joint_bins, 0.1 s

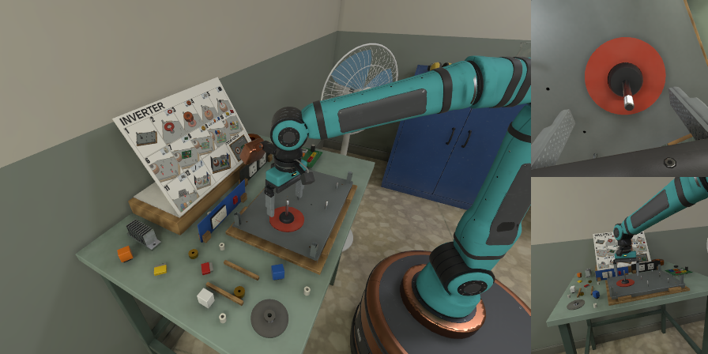R joints -45 -1 108 0 73 43, 468 408 898, 0 1 -100, -4 100 1, 106. Base. Camera 77 818 1385, 62 -53 -58, -66 -75 -1

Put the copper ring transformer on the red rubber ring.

136 129 125 128 130 137 255 128 128 128
